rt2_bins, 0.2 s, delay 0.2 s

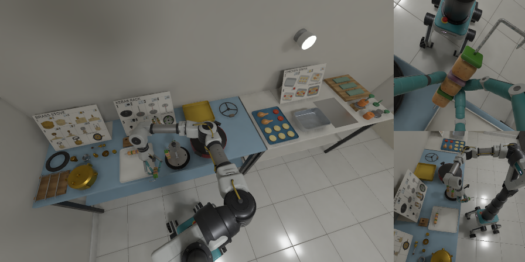R 442 38 160, -35 8 -93, 19 98 1, 17, tips 0 -27 200, 5 6 197, -8 6 197. Base. Camera 41 -39 1131, 46 -27 -85, -50 -86 0

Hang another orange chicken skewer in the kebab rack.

0 120 122 131 132 138 108 251 128 128 128 128 128 128 128 128 128 128 128 128
